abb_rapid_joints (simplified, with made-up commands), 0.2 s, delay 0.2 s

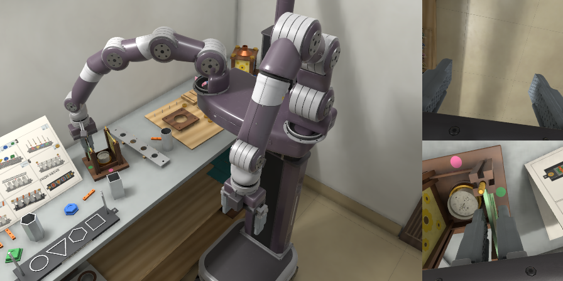R joints 50 72 18 53 1 38 54, 389 -573 127, 1 1 -100, 97 -25 1, 16. L joints 3 10 34 106 0 30 -3, 389 208 332, 0 0 -100, 0 100 0, 94. Torso joints 905. Base. Camera 886 545 1108, -57 -51 -65, -66 75 -1
T_ROB_R: MoveAbsJ [49.9,71.8,17.6,52.6,1.4,38.0,53.6], v10, fine, tool0;
T_ROB_R: g_MoveTo 15.7;
T_ROB_L: MoveAbsJ [3.5,10.1,34.2,105.8,-0.1,29.9,-3.4], v10, fine, tool0;
T_ROB_L: g_MoveTo 94.0;
Set_torso [904.5];
Set_base [0.0,0.0,0.0];

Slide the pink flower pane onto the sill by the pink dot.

T_ROB_R: MoveAbsJ [50.1,67.8,18.3,55.4,1.6,38.6,53.3], v100, fine, tool0;
T_ROB_L: MoveAbsJ [3.5,10.0,34.3,105.9,-0.1,29.8,-3.5], v10, fine, tool0;
Set_base [-0.1,0.0,0.0];
